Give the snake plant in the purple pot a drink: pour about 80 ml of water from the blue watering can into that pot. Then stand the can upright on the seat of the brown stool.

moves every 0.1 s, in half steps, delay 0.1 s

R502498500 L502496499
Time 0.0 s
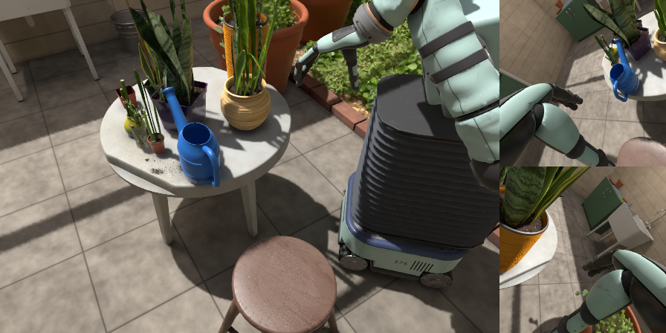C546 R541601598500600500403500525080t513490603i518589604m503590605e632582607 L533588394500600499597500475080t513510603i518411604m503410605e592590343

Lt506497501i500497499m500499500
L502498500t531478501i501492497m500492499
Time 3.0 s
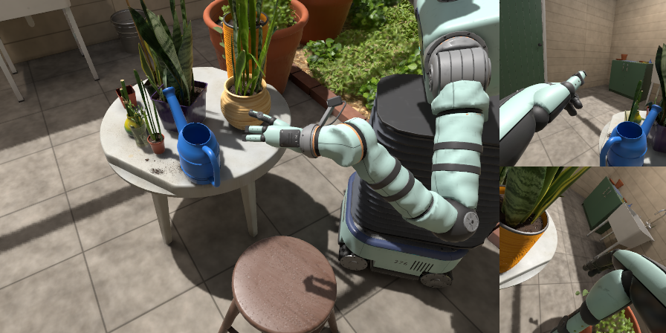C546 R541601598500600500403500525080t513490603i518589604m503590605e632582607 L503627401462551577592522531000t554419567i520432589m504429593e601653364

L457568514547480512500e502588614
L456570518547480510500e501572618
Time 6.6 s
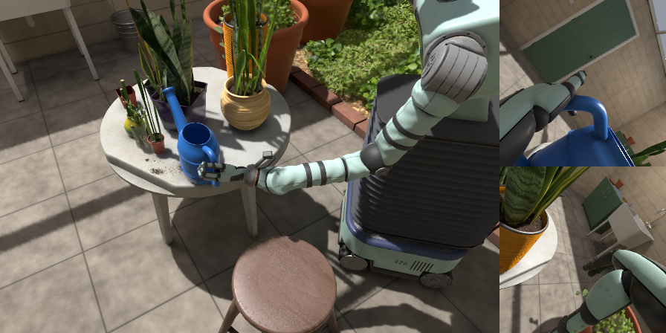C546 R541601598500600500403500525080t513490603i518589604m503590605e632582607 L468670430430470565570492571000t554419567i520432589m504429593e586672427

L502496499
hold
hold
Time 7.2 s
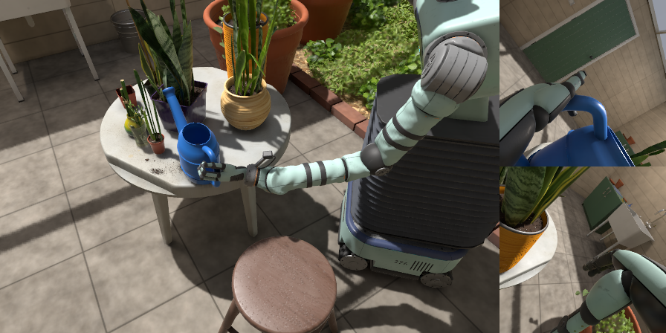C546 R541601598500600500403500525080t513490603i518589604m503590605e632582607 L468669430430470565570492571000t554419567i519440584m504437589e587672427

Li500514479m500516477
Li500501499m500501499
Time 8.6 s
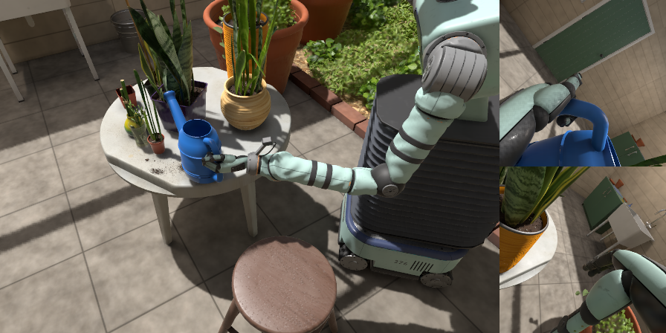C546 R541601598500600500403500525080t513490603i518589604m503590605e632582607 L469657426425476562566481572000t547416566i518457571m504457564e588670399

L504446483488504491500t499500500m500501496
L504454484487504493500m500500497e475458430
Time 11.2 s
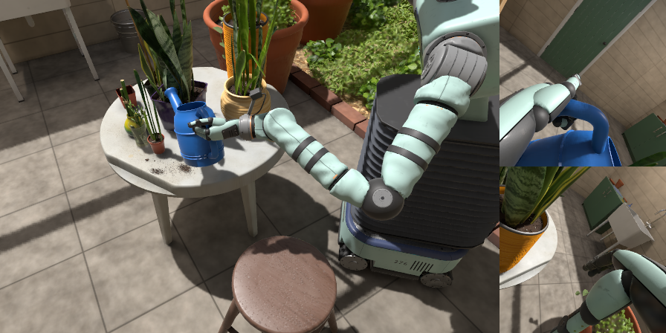C546 R541601598500600500403500525080t513490603i518589604m503590605e632582607 L465636429426505567565484574000t545416566i518458570m504459559e569646372

L502494499
L504494499503500503500
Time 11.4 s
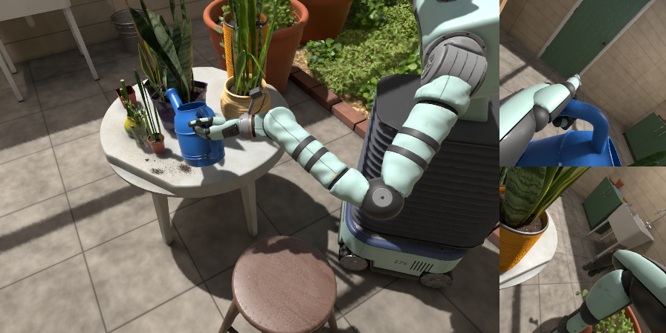C546 R541601598500600500403500525080t513490603i518589604m503590605e632582607 L465636429426506567565484574000t545416566i518458570m504459559e568645371

L503484503500500500500
L500468508495500495500
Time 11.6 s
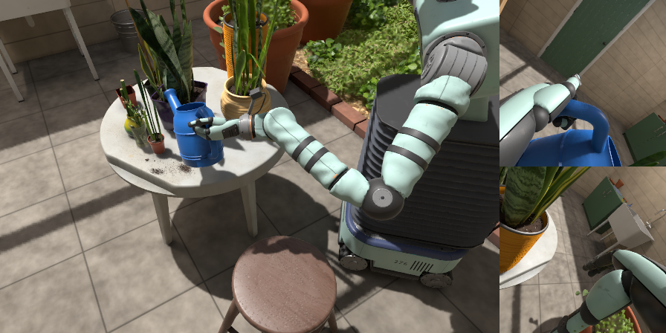C546 R540601598500600500403500525080t513490603i518589604m503590605e632582607 L465636429426506567565485574000t545416566i518458570m504459559e568645371

L498452516490500491500
L498442522486498490500e452460509
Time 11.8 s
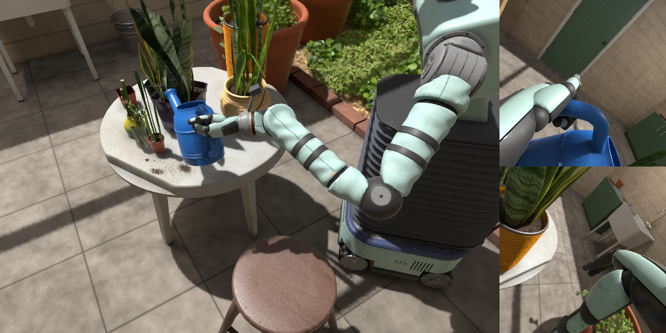C546 R540601598500600500403500525080t513490603i518589604m503590605e632582607 L465633429426509566565485575000t545416566i518458570m504459559e566643371

L498440524484498490500e463512548
L497452520488500491500e476544570
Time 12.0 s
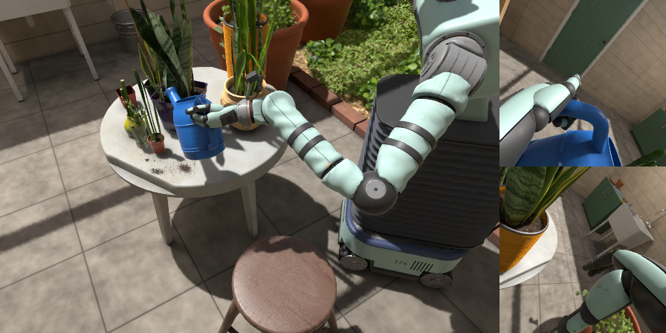C546 R541601598500600500403500525080t513490603i518589604m503590605e632581607 L464628432426516565564487576000t545416566i518458570m504459559e561638371

L499470512494500492500e482526547
L501484504499500498500e489504518
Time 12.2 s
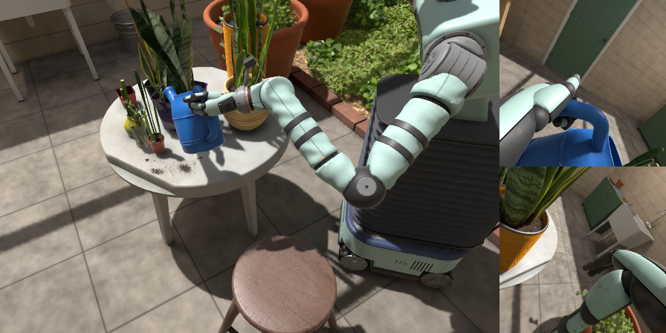C546 R541601598500600500403500525080t513490603i518589604m503590605e632582607 L463624434426523564563488577000t545416566i518458570m504459559e559643378

Le497502505
L504492499
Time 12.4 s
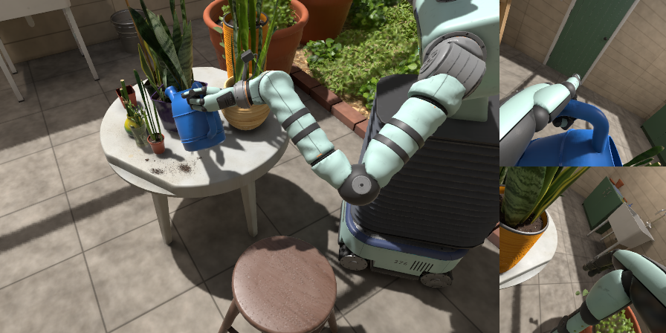C546 R540601598500600500403500525080t513490603i518589604m503590605e632581607 L463622435427525563563489577000t545416566i518458570m504459559e558643379

hold
hold
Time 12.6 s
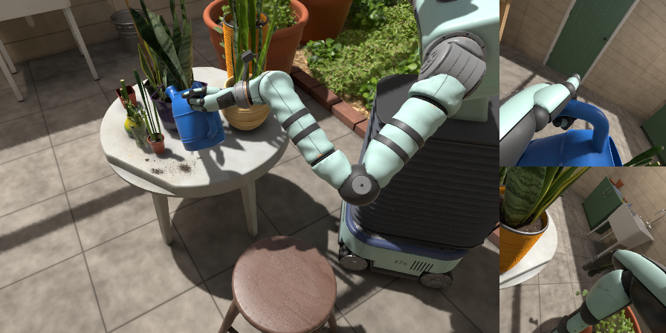C546 R541601598500600500403500525080t513490603i518589604m503590605e632582607 L463622435427525564563489577000t545416566i518458570m504459559e558643379

hold
hold
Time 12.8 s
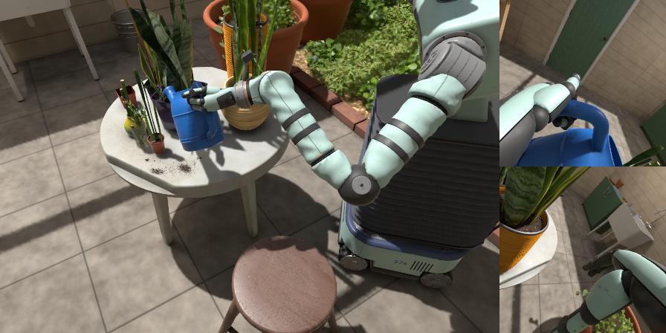C546 R541601598500600500403500525080t513490603i518589604m503590605e632582607 L463622435427525564563489577000t545416566i518458570m504459559e558643379

hold
hold
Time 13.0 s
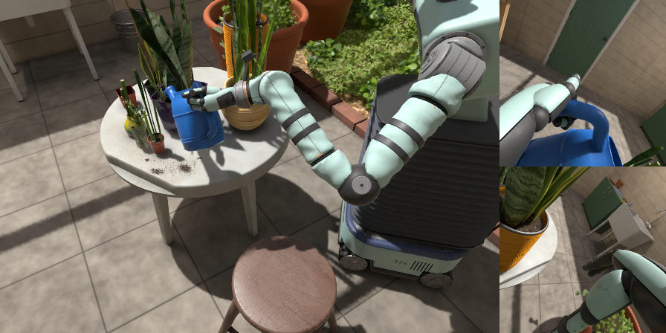C546 R541601598500600500403500525080t513490603i518589604m503590605e632582607 L463622435427525564563489577000t545416566i518458570m504459559e558643379

hold
hold
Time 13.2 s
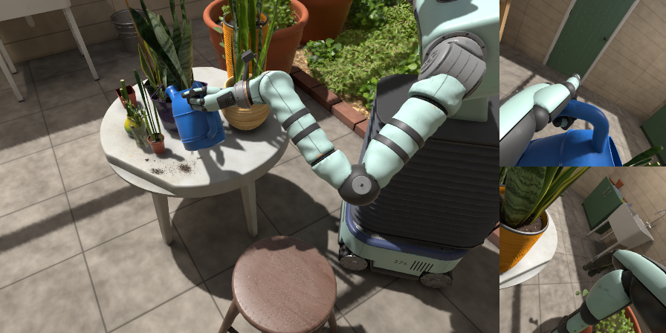C546 R541601598500600500403500525080t513490603i518589604m503590605e632582607 L463622435427524564563489577000t545416566i518458570m504459559e558643379

hold
hold
